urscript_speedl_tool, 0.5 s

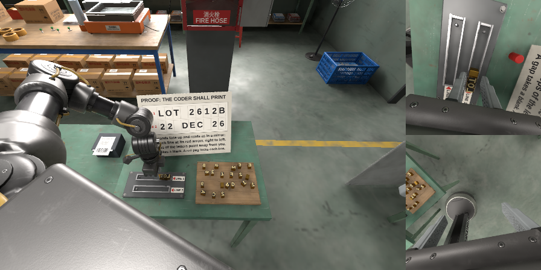R 463 347 119, 0 100 0, 88 0 -47, 110. L -193 688 368, 0 100 0, 2 0 100, 30. Base. Head 28 50. Camera 743, 0 77 64, 100 0 0

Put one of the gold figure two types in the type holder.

speedl(in_tool([0.000, 0.000, 0.000, 0.00, 0.00, 0.00]), a=5) # right
rq_move(0) # right
speedl(in_tool([-0.210, -0.015, -0.019, 0.00, 0.00, 0.00]), a=5) # left
rq_move(186) # left
set_base([0.000, 0.000, 0.000])
set_head([0.00, 0.00])
